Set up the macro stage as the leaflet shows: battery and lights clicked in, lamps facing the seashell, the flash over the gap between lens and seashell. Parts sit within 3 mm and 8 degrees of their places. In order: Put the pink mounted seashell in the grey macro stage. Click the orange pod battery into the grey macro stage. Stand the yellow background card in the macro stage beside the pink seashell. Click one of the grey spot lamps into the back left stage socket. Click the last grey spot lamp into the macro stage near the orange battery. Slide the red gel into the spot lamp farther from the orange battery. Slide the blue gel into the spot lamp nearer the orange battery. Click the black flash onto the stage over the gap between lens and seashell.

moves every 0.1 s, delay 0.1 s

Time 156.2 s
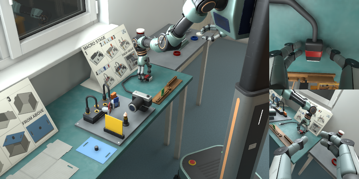C533 R608690683403524504494459591030t500476646i512523646m488523647e696681608 L522753667517598489554500584058t500537645i512462647m488464647e548667609

Lt500495500i500505500m500505500
Lt500495500i500505500m500505500
Lt500495500i500501500m500505500
Lt500495500i500501500m500506500
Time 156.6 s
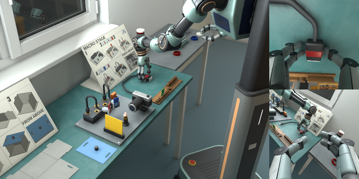C533 R608690683403524504494459591030t500476646i512523646m488523647e696681608 L521753667517598488554501584049t500532645i512463647m488469647e548667609

Lt500495500i500501500m500506500
Lt500495500i500501500m500506500
Lt500496499i500504500m500504499
Lt500486495i500513498m500512496
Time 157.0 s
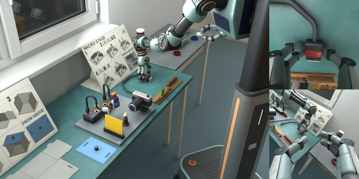C533 R608690683403524504494459591030t500476646i512523646m488523647e696681608 L521753667517598488554501584043t500527646i512462646m488473647e548667609

Lt500477491i500521496m500519493
Lt500474489i500521495m500522492
Lt500477491i500510498m500525492
L500497499t500475490i500511498m500527491
